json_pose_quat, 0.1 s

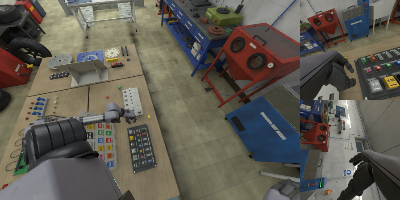R 509 -376 1270, 72 -62 -30, 67 53 52, 96, tips 15 -12 123, 26 105 124, 5 106 125, -16 106 122, -40 102 103. L 238 335 953, -19 -25 -95, -96 23 13, 7, tips 15 -31 125, 22 -62 125, 5 -43 74, -11 -40 66, -27 -38 59. Base. Camera 201 51 1763, 31 38 -87, 78 -63 0
{"right": {"position": [0.509, -0.376, 1.270], "rotation": [0.589, 0.481, 0.648, -0.040], "gripper": 0.096, "thumb": [0.015, -0.012, 0.123], "index": [0.026, 0.105, 0.124], "middle": [0.005, 0.106, 0.125], "ring": [-0.016, 0.106, 0.122], "little": [-0.040, 0.102, 0.103]}, "left": {"position": [0.238, 0.335, 0.953], "rotation": [0.153, 0.619, -0.769, 0.039], "gripper": 0.007, "thumb": [0.015, -0.031, 0.125], "index": [0.022, -0.062, 0.125], "middle": [0.005, -0.043, 0.074], "ring": [-0.011, -0.040, 0.066], "little": [-0.027, -0.038, 0.059]}, "base": [0.000, 0.000, 0.000]}

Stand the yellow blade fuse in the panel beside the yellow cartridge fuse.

{"right": {"position": [0.509, -0.376, 1.269], "rotation": [0.589, 0.482, 0.647, -0.041]}, "left": {"little": [-0.027, -0.037, 0.059]}, "base": [0.007, 0.054, -0.042]}
